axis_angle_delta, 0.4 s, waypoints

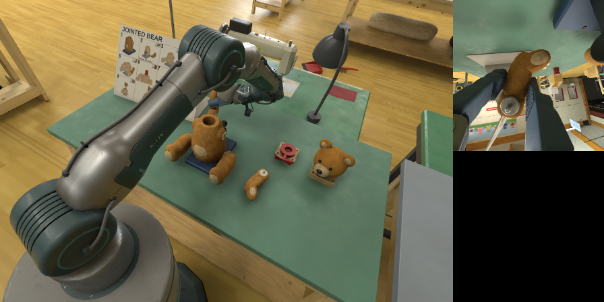R 644 -134 971, 11 86 -50, -88 31 35, 40. Base. Camera -94 -281 1551, 65 6 -75, 17 -98 6

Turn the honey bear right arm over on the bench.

position: 3.6 -4.4 -1.1; rotation: 0.22 -0.97 -0.09 24.4; gripper: 3.4
base: 0.0 0.0 0.0
